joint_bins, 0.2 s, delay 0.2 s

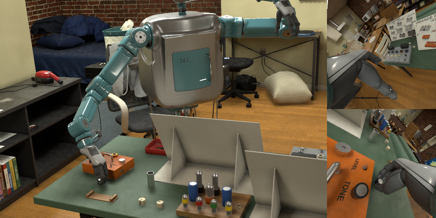R joints 16 47 4 51 77 -52 -57, 432 -581 18, 0 -1 -100, 98 21 0, 14, tips 16 34 124, 24 63 125, 6 64 125. L joints 82 58 -28 119 76 -115 45, 415 315 492, 0 0 -100, -100 0 0, 96, tips 15 12 123, 21 -106 124, 4 -106 125. Torso joints 388. Base. Camera 1996 -953 807, -88 37 -31, 41 91 -6

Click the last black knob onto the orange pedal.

123 132 130 139 127 125 137 1 127 128 128 128 128 128 128 128 128 128 128 128 128 128 128 128 255 128 128 128 128 128 128 128 128 128 128 128 128 128
